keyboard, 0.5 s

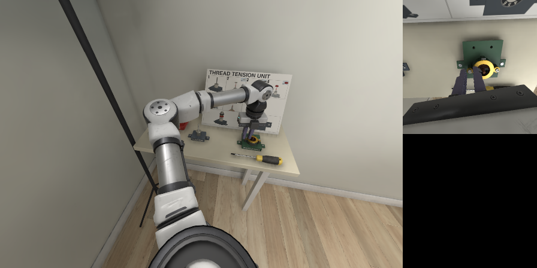R 216 441 473, 0 100 0, 100 0 -1, 16. Base. Head 1 42. Camera 495, 0 67 74, 100 0 0

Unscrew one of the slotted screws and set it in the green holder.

> e59
